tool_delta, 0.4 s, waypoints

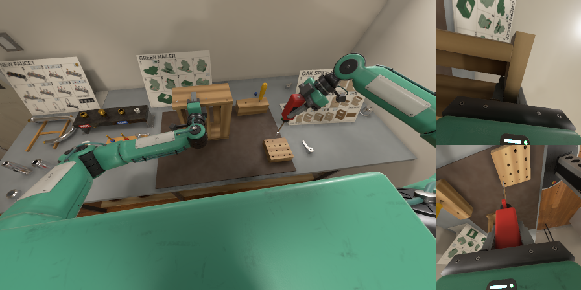R 289 430 427, -52 85 -1, 2 0 -100, 42. L -102 426 504, -13 0 99, 0 -100 0, 18. Base. Head -9 58. Camera 702, 0 85 52, 100 0 0

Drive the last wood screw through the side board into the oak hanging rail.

R478511493502500504490 L500502500499500500482 B500500500
